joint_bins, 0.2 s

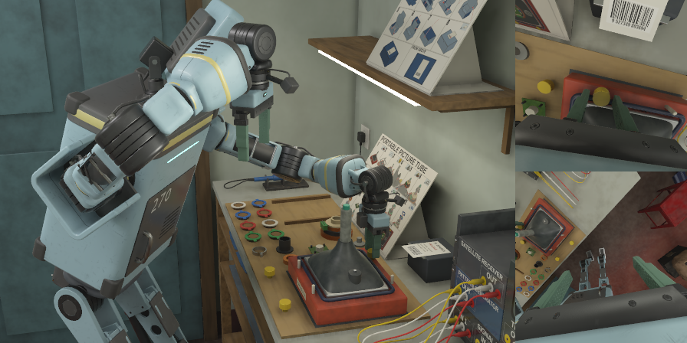R joints 148 37 -84 96 -56 113 -112, 403 -182 526, 0 0 -100, 0 -100 0, 110. L joints 74 35 -50 77 -123 98 62, 569 296 89, 0 0 -100, 54 -84 0, 42. Torso joints 451. Base. Camera 844 -1352 926, -33 88 -34, 94 34 -2

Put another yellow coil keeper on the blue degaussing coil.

128 128 128 128 128 128 128 255 130 132 131 139 132 137 133 97 128 128 128 128
